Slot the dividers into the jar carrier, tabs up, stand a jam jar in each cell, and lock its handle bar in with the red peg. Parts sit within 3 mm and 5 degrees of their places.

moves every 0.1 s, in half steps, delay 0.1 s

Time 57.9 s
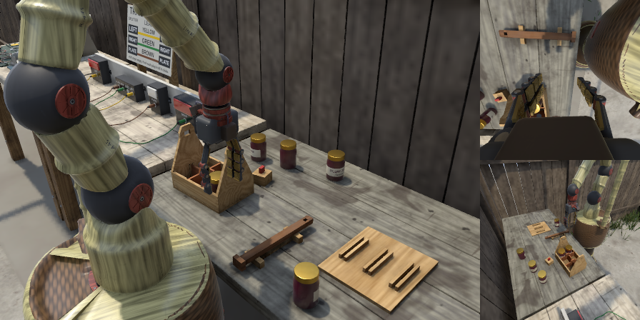C529 R484639478499600502429501430078e440499417

R581522405
R581524405
R584524403
R582524403
R583522405
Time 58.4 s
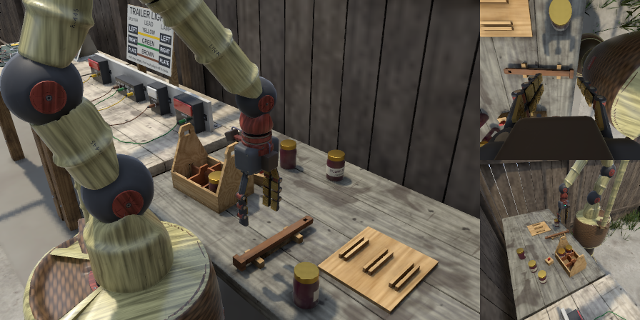C529 R506646454499600502429501430078e444500419

R581524405
R578528408
R571534414
R551536436
R530534460
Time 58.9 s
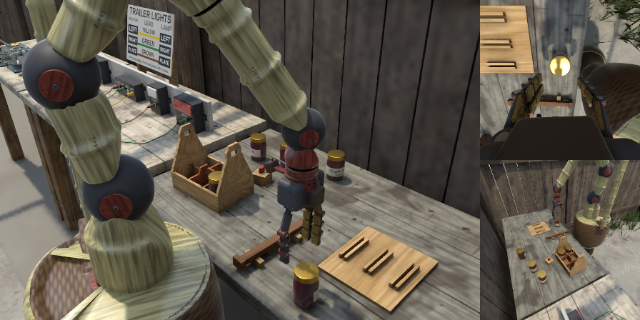C529 R526654431499600502429501430078e461503420

R513520483497498497500
R503506495
hold
hold
R500512498
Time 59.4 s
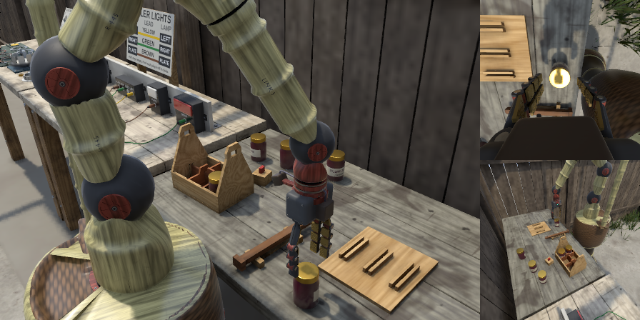C529 R529658428500600501429500429078e467505420

R500526498499500498460
R499534498499500498460
R496530499498500500460
R496516499
hold
